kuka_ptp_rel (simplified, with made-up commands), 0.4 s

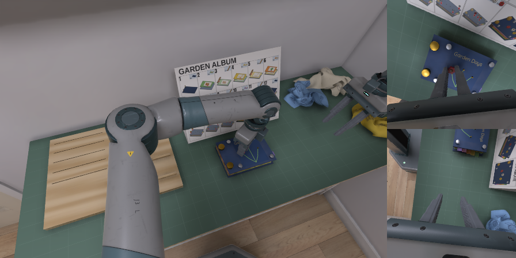R joints 75 82 -66 111 -76 92 -60, 469 -465 939, 0 26 -97, 100 0 0, 50. L joints 91 -3 -95 90 91 -85 -57, 515 -155 860, 0 0 -100, 50 -87 0, 19. Torso joints 632. Base. Camera 223 143 1522, 54 -19 -82, -32 -95 1

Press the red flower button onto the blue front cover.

R: PTP_REL {A1 -0.01, A2 -0.04, A3 -0.01, A4 -0.08, A5 -0.01, A6 0.01, A7 -0.04}
L: PTP_REL {A1 -0.82, A2 -0.08, A3 -0.57, A4 -0.20, A5 -0.78, A6 0.52, A7 -0.04}
L: GRIP(0.0)
